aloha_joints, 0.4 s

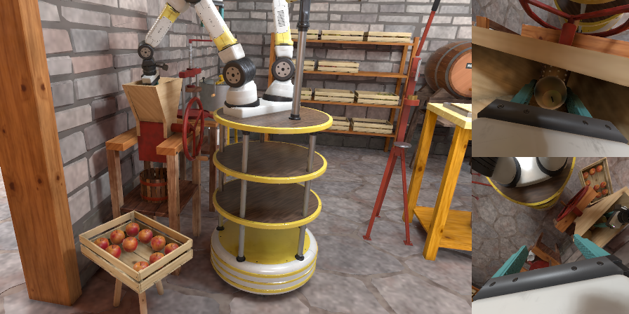R joints -38 8 0 79 -7 98 37, 432 44 1306, 0 0 -100, 0 100 0, 110. L joints 19 22 -21 116 28 41 -21, 488 371 927, 18 -24 -96, -59 75 -30, 67. Camera -1065 1226 1237, 69 -64 -33, -67 -74 3
[0.326, 0.385, -0.364, 2.021, 0.480, 0.721, -0.372, 0.61, -0.666, 0.146, -0.005, 1.382, -0.128, 1.710, 0.647, 1.00]

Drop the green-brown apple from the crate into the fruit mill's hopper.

[0.332, 0.404, -0.352, 2.027, 0.499, 0.696, -0.387, 0.56, -0.665, 0.147, -0.005, 1.381, -0.128, 1.711, 0.647, 1.00]
